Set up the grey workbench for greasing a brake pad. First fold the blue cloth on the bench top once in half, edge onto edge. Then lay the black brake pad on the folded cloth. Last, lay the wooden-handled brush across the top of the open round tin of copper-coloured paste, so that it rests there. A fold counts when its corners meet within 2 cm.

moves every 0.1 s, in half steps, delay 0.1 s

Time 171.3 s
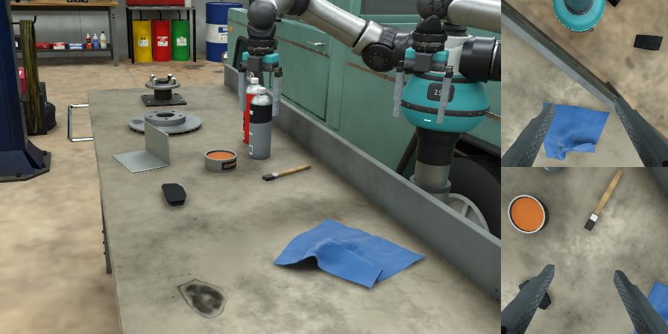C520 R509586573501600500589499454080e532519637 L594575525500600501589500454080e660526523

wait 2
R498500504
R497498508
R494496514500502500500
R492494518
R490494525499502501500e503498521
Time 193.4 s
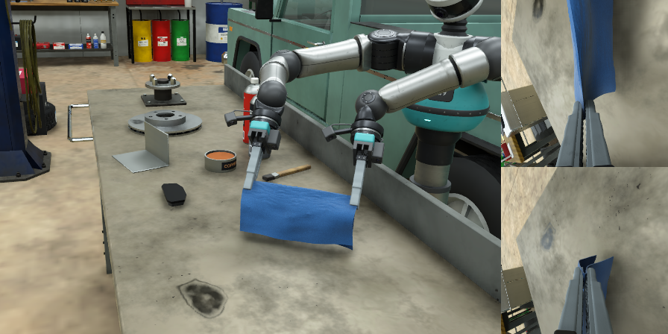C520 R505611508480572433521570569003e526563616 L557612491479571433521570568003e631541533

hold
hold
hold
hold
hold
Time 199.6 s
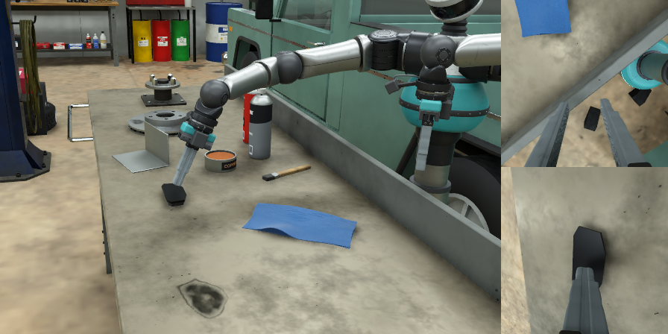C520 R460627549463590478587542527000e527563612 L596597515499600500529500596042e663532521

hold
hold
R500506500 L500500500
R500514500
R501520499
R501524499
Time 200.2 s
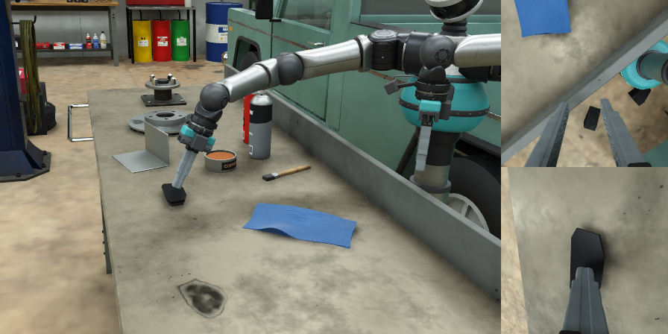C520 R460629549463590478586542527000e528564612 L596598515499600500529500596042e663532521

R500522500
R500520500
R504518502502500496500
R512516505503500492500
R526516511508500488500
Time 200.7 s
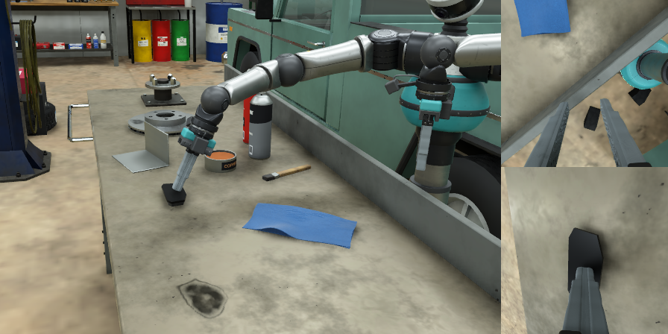C520 R460629549462590477586543527000e528565612 L596597515499600500529500596042e663532521

R537514515511500485500
R539514516511500482500
R540512518510500481500
R541510519511500482500
R540510518511500482500
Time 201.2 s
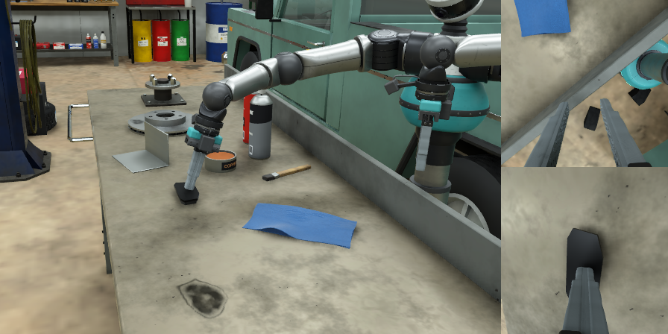C520 R469630552474595484591530529000e527564613 L596598515499600500529500596042e663532521

R542508516511500482500
R542506516511500482500
R536504516509500484500
R529502512508500485500
R519502507505500490500
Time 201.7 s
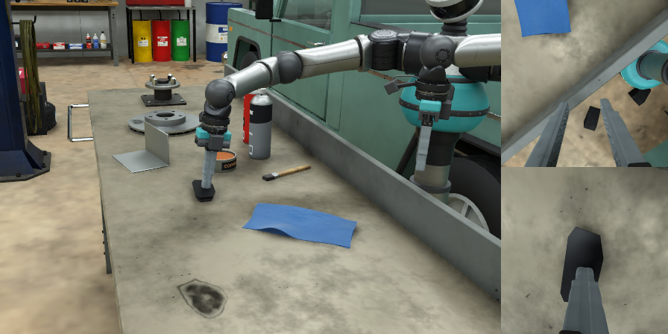C520 R479630557490599494594512531000e527563613 L596598515499600500529500596042e663532521

hold
R503500503
hold
hold
R499488499501502499519
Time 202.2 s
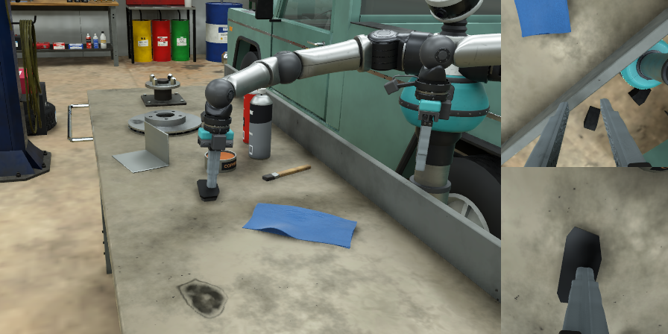C520 R481630557492600495595509531000e527563614 L596597515499600500529500596042e663532521

R496476498503506497540
R493476498504514496540
R490486498504518496540
R493494498503512497540
R497498500501504499540
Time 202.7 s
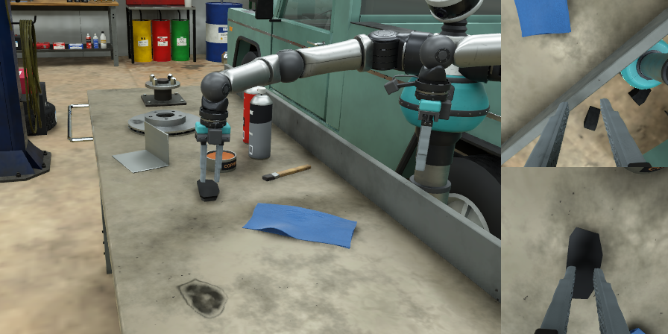C520 R480626557495600499597505522033e529561607 L596598515499600500529500596042e663532521

R499500501500500500537
hold
hold
R500500500
hold
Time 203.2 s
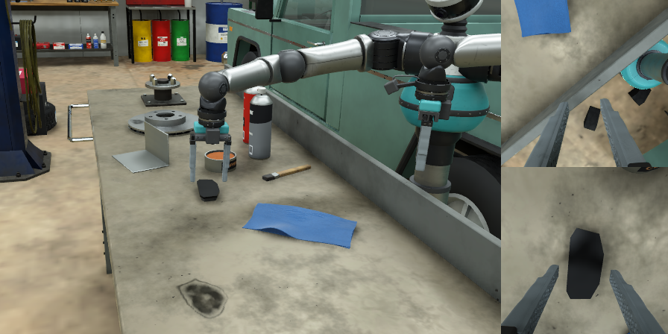C520 R479626557495600499598505521074e529561607 L596598515499600500529500596042e663532521

hold
R500514500
R500526500500498500500
R501534501
R500530503500498500500
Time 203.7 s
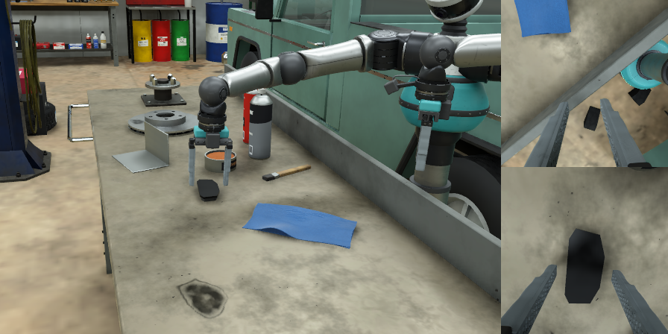C520 R479630557495600499597505522074e529563606 L596598515499600500529500596042e663532521

R500518500
hold
R500502500
R500500500500500500460
R500500500500500500460
R500500500500500500460
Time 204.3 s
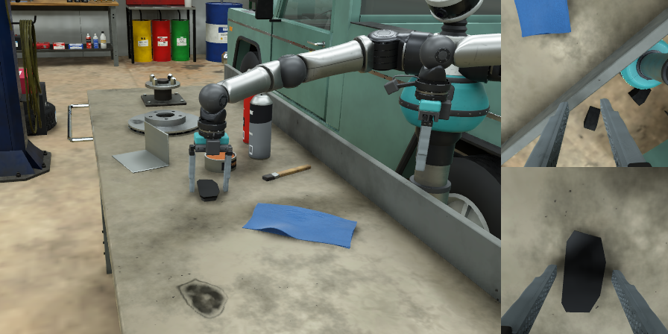C520 R479633557495600499597505523069e529564606 L596597515499600500529500596042e663532521

R500500500500500500460
R500500500500500500460
R500500500500500500490
R500500500500500500490
R500500500500500500490
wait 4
R501488499500498500500
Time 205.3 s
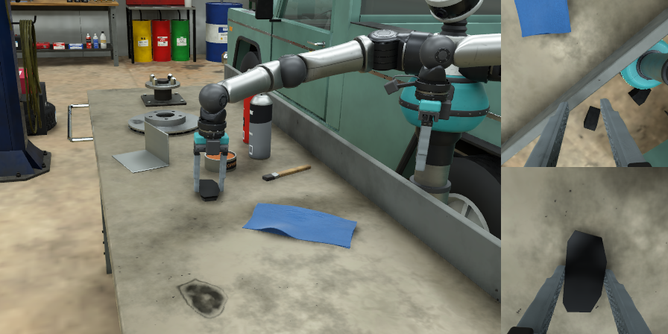C520 R479633557495600499597505523051e529564606 L596598515499600500529500596042e663532521

R506472495500496500500
R521450484500488500500
R538440471500478500500
R559456455500468500500
R574480445500462500500
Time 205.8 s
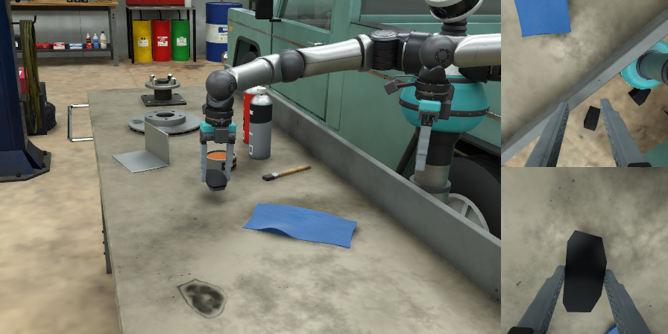C520 R487622551495600498592505538051e528560609 L596597515499600500529500596042e663532521

R581494438500458500500e504496483
R581498435500458500500
R581500435500458500500
R583500437500458500500
R583500437499456499500
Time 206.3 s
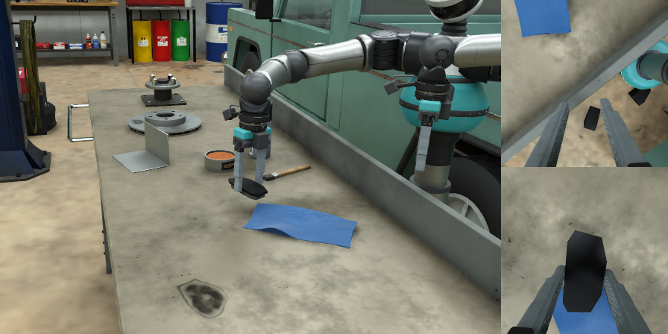C520 R509622534496600497571505570051e531561602 L595598515500600500529500596042e663532521

R583500437500458497500
R583500437500458500500
R580502436500458500500e533496447
R570512446500464500500
R556524458500474500500
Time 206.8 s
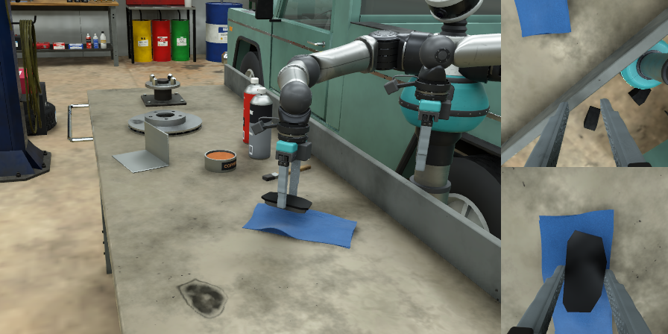C520 R529623519498600496542505591051e537562591 L596597515499600500529500596042e663532521

R532536476500484500500
R512538489
R500530500
R500518500
R499508501
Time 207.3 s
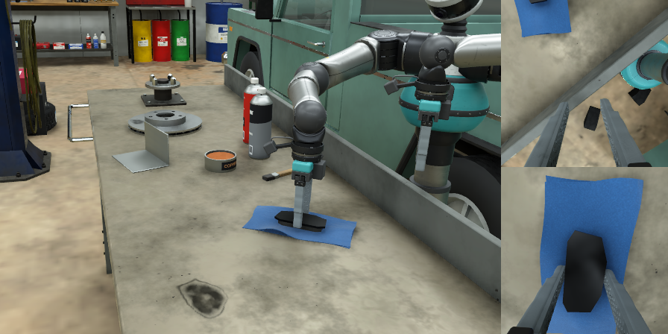C520 R535632515498600496533505594051e542566585 L596598515499600500529500596042e663532521

hold
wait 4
R500498500500500500500
hold
hold
hold
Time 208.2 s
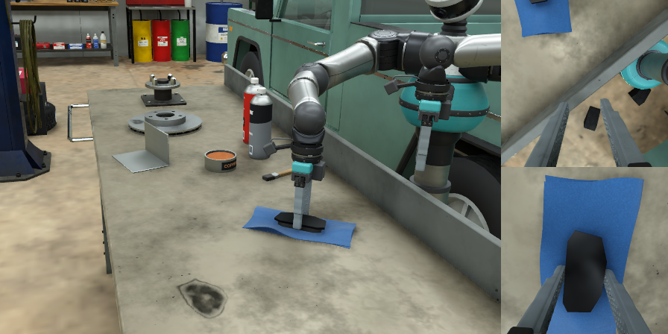C520 R535632515498600495533505594051e542566585 L596598515499600500529500596042e663532521

R500498500
hold
hold
hold
R500498500500500500521
R500500500
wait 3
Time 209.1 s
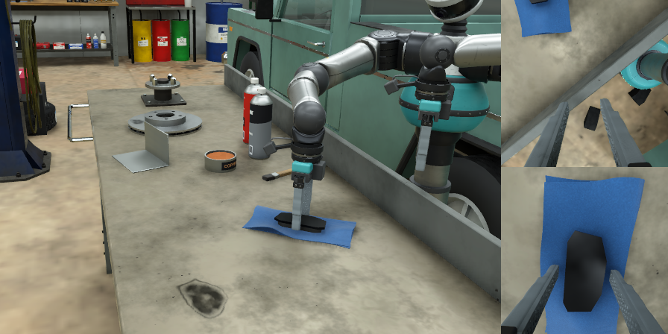C520 R535632515498600495533505594072e542566585 L596598515499600500529500596042e663532521

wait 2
R500488500
R500472503
R499446517500494500500
R499430535501484501497
R498438566503474500500
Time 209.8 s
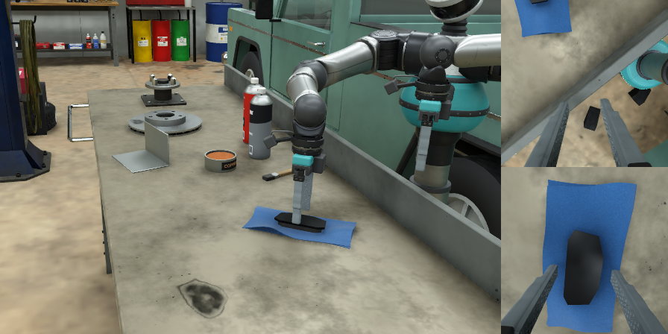C520 R535626516498600495532505595072e540563587 L596598515499600500529500596042e663532521

R498462593504466499495
R496482606503460497500
R497494610501460499496
R498500612503460500500e467492604
R497502613504460499496e476486605
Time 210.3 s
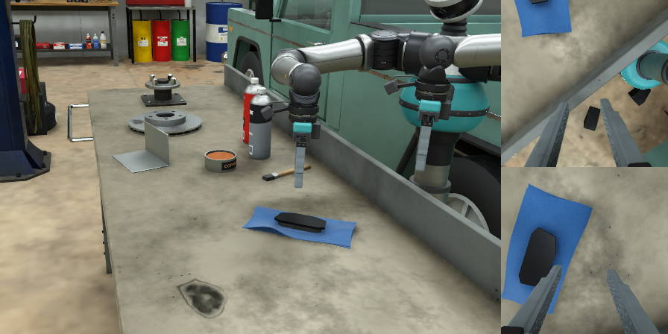C520 R534616539499600496501504600060e528560609 L596598515499600500529500596042e663532521

R497502613504460499500
R497500610504460499495
R497500610504460499500
R497500610504462499496
R497504610503462500500
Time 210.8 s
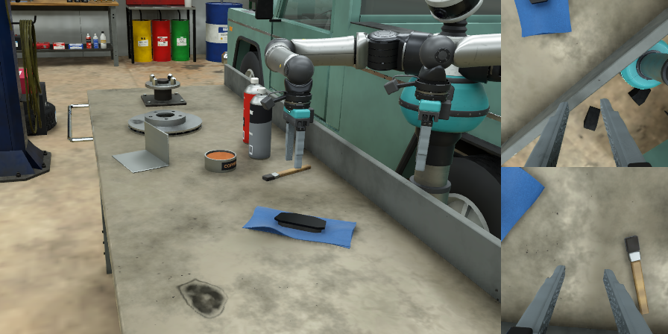C520 R532616572499600499462501592048e525556644 L596598515499600500529500596042e663532521

R496510603501462499500
R497530583501470499500
R497548556503480500500
R498550528503490500500
R500538508
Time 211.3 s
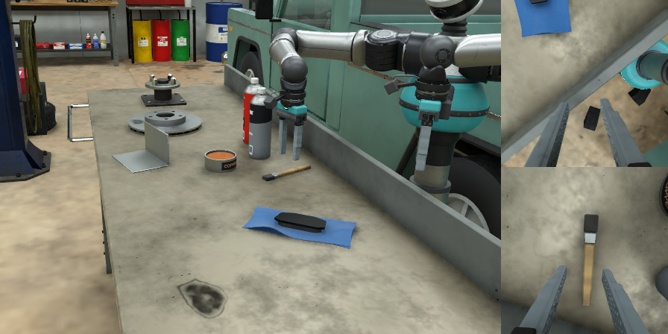C520 R532622593500600500440500580047e530552661 L596597515499600500529500596042e663532521

R499522501
R500506500500500500500
R500500500
hold
R500502500
R499512499
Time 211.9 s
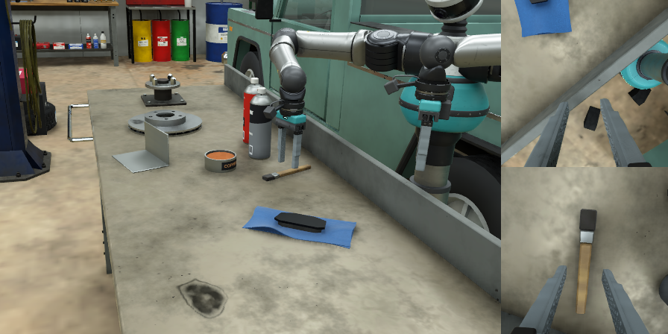C520 R532627594500600500438500579047e530553661 L596598515499600500529500596042e663532521

R499524499
R497530497
R497528497
R499518499
hold
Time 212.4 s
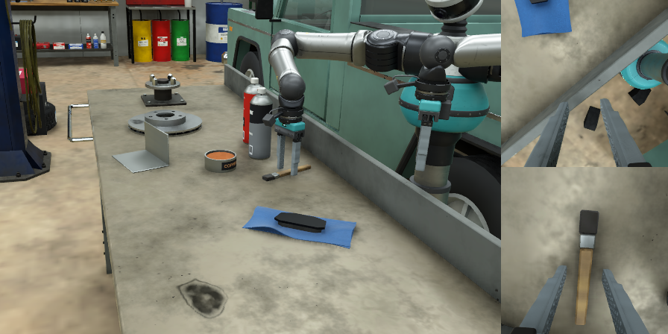C520 R531633594500600500438500579047e529554659 L596598515499600500529500596042e663532521

hold
R500500500500498500460
R500500500500498500460
R500500500500500500460
R500500500500500500465
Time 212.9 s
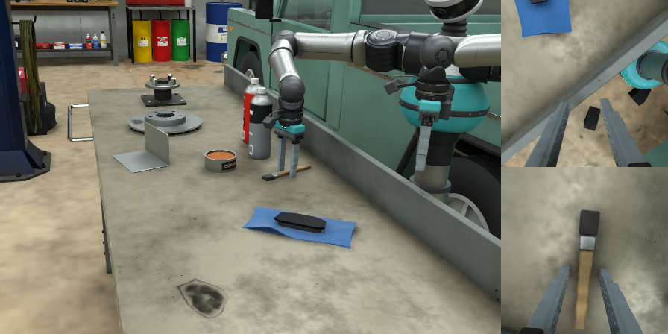C520 R531634594500600500438500578031e529554659 L596598515499600500529500596042e663532521

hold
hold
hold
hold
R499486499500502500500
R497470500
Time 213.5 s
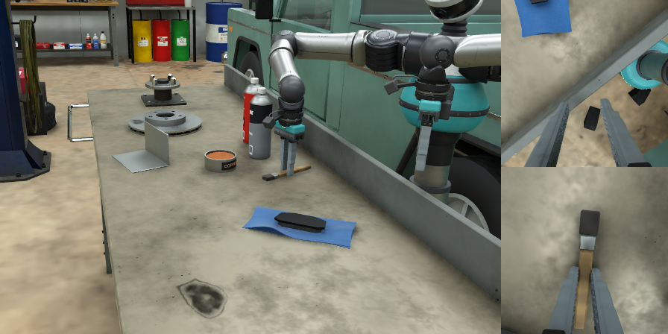C520 R531634594500600500438500578016e530554659 L596598515499600500529500596042e663532521

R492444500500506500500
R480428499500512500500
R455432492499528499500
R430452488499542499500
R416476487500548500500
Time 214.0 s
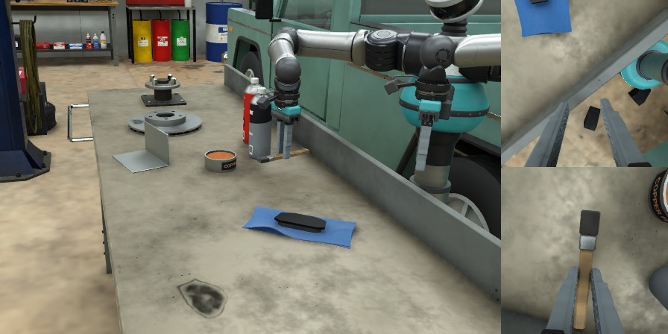C520 R526620593500600500447500585017e530552661 L596597515499600500529500596042e663532521

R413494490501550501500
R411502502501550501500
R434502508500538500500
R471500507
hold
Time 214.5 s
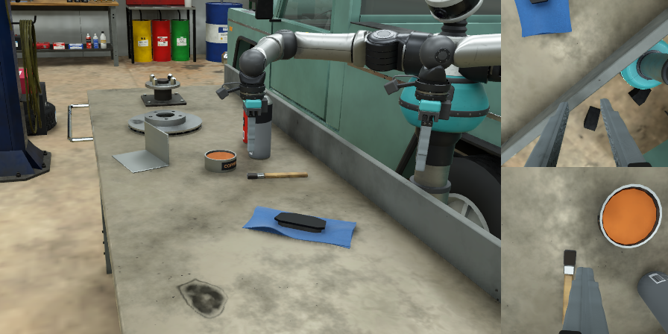C520 R504617592501600500489500599000e528553655 L595598515499600500529500596042e663532521

hold
R514500495500500500510
R535498491500500500533
R563498484
R583502479500502500536
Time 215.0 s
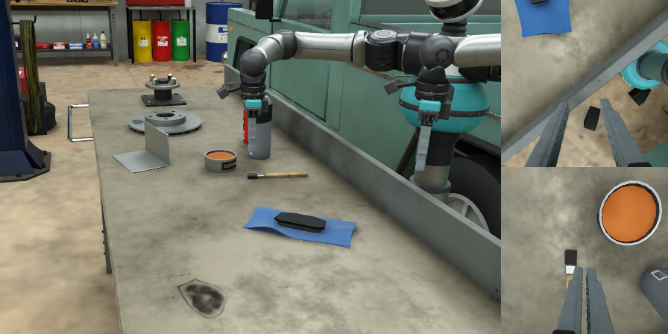C520 R507617591501600500489500599009e528553656 L595598515499600500529500596042e663532521

R579524480500502500500
R560544486500502500519
R533550492500500500500
R513540496
R503522500
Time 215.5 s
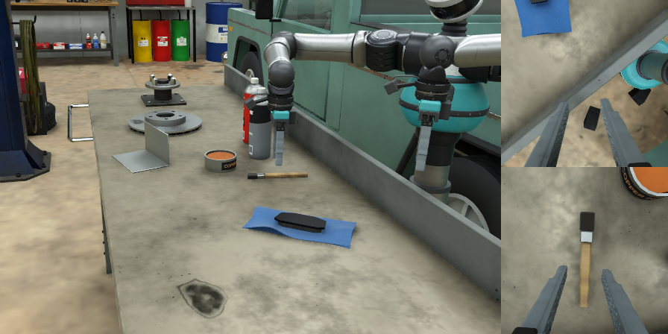C520 R524625587500600500489500599046e528555654 L596598515499600500529500596042e663532521

hold
hold
hold
R496512501500496500500
R491526502500492500500
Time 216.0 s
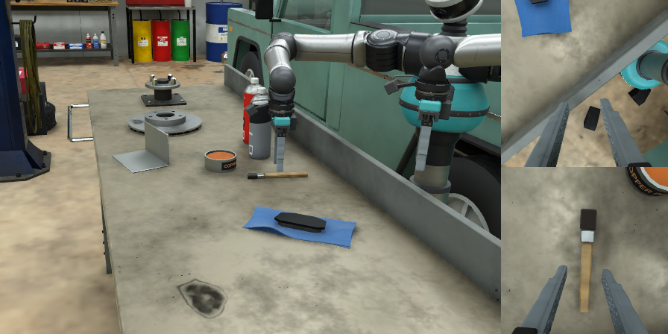C520 R525627587500600500489500599046e528555654 L596598515499600500529500596042e663532521

R494534503501492501500
R499532501
R499520501500500500500
hold
hold
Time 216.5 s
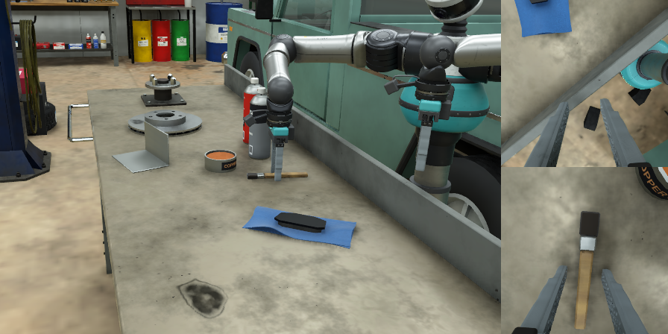C520 R523634588500600500485500599046e528557653 L596598515499600500529500596042e663532521

R503500500500500500460
R501500499500500500460
R500500500500500500460
R500500500500500500464
hold
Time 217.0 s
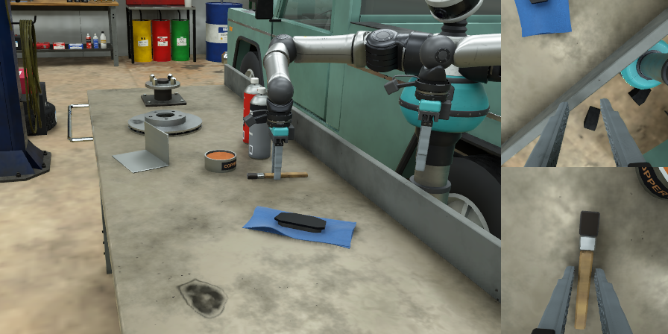C520 R524634588500600500485500599018e528557653 L596598515499600500529500596042e663532521

R500500500
hold
hold
R499486501
R496468501
R490442501500504500500
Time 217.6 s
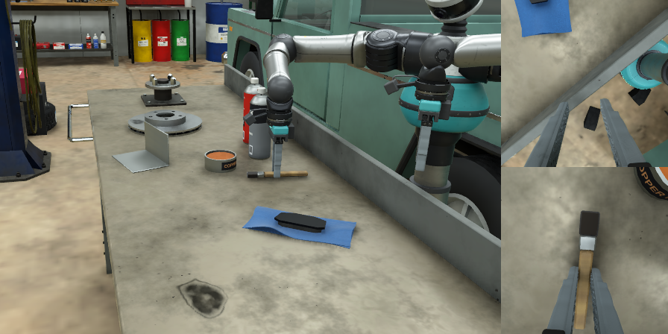C520 R523632588500600500485500599016e528556654 L596598515499600500529500596042e663532521

R479426500500508500500
R449434497500516500500
R419454497500524500500
R404478503500528500500
R399496516500530500500
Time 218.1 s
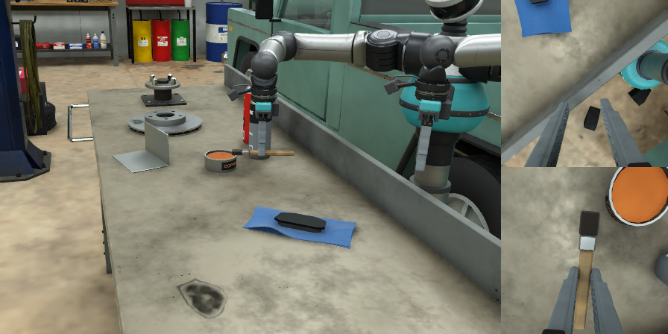C520 R507617588500600500502500600016e527554653 L596598515499600500529500596042e663532521

R406502539500530500500
R415506558501528501500
R428510567500524503500
R443514562500520503500
R462520542501512501500
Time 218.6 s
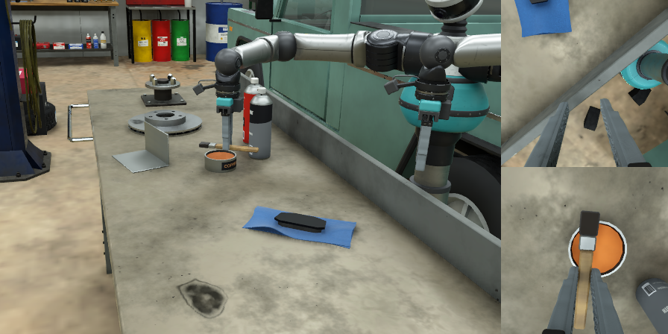C520 R486619602500600500526500597016e528554655 L596597515499600500529500596042e663532521

R482524519500506500500
R494518505
hold
R500500500
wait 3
R500502500
R500504500
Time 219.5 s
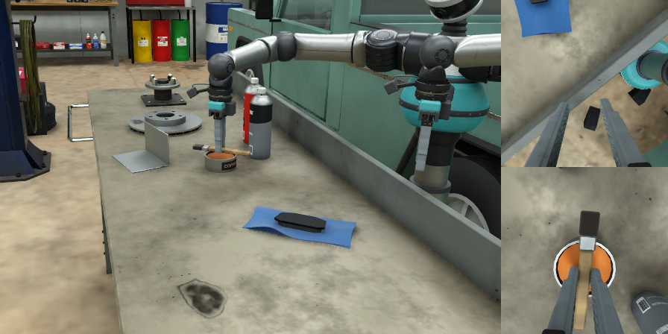C520 R484622604500600500528500596016e528554655 L596598515499600500529500596042e663532521

R500508500
R500508500
R500508500
R500508500
R500510500
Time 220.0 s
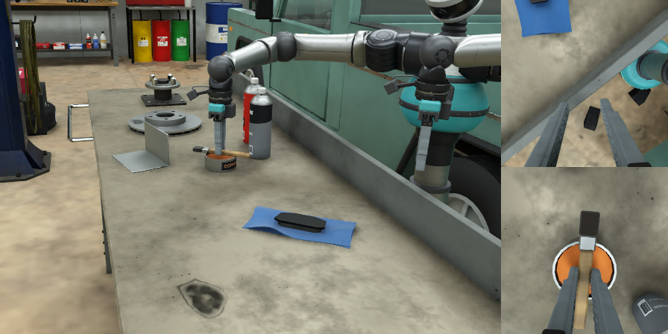C520 R484624604500600500528500596016e528555655 L596598515499600500529500596042e663532521

R500510500
R500500500
hold
hold
hold
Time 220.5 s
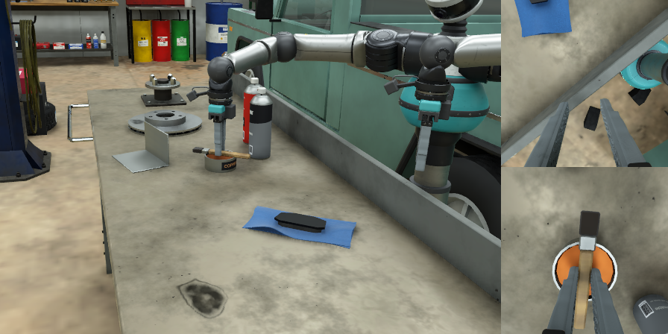C520 R484625604500600500528500596016e528555655 L595598515499600500529500596042e663532521

hold
hold
R500500500500500500526
hold
hold
hold
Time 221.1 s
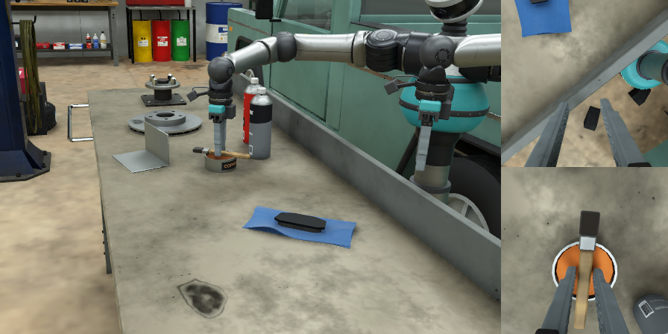C520 R484625604500600500528500596027e528555655 L596598515499600500529500596042e663532521

hold
hold
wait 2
R500486500
R500468500500500500509
R500446500
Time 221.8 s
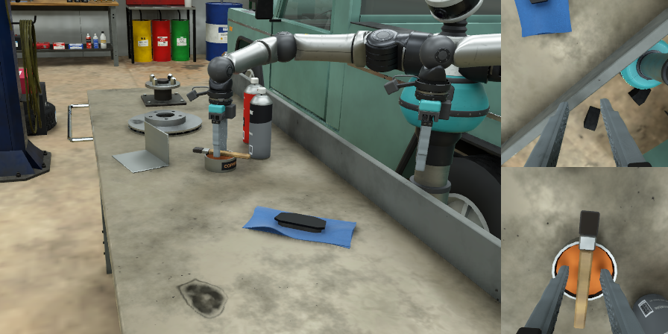C520 R484623604500600500528500596042e528554655 L596598515499600500529500596042e663532521

R500430500500500500529
R500416500
R500412500500500500521
R501430499
R501456499
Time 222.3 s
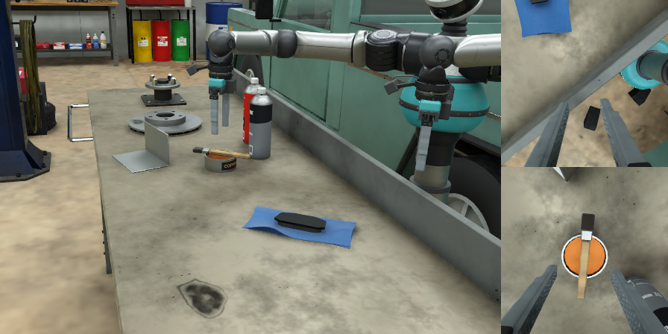C520 R483605604500600500529500596077e528552655 L596598515499600500529500596042e663532521

R500480500
hold
hold
hold
hold
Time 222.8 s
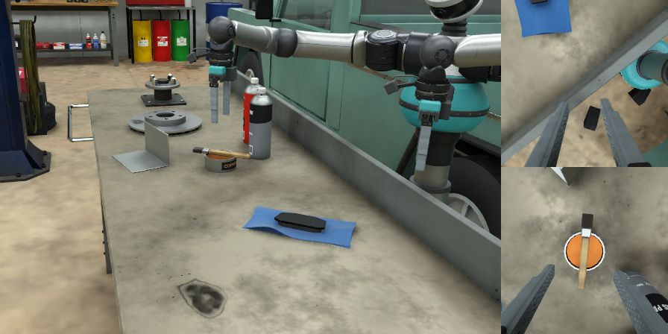C520 R484598604500600500529500596080e528552654 L596598515499600500529500596042e663532521

R500500500
hold
hold
hold
hold
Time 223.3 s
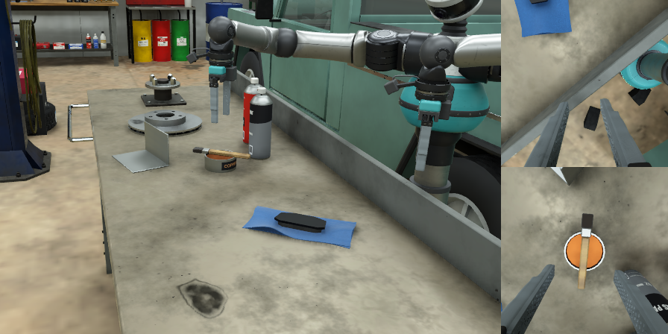C520 R484598604500600500529500596080e528552654 L596598515499600500529500596042e663532521

done
